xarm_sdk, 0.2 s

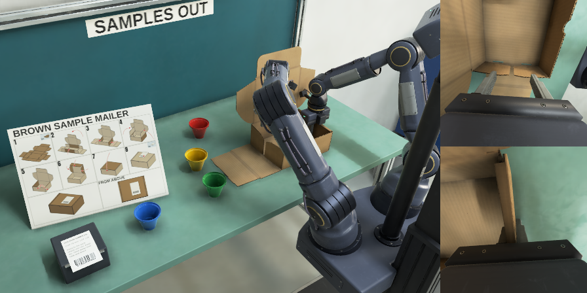R 454 -105 16, 1 1 -100, 0 -100 -1, 9. L 448 112 125, 0 0 -100, -100 -1 0, 72. Base. Camera -478 917 923, 68 -44 -59, -53 -85 2
right.set_servo_cartesian([454.3, -104.6, 16.3, -179.5, -0.4, -0.3])
right.set_gripper_position(71)
left.set_servo_cartesian([448.3, 112.3, 125.4, 180.0, 0.0, -89.4])
left.set_gripper_position(556)
base.move(0.0, 0.0, 0.0)

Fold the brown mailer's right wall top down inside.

right.set_servo_cartesian([454.0, -112.6, 15.6, -179.3, 0.0, -0.4])
right.set_gripper_position(2)
left.set_servo_cartesian([448.4, 113.6, 136.5, 179.9, 0.0, -86.1])
left.set_gripper_position(247)
base.move(0.1, 0.0, 0.0)
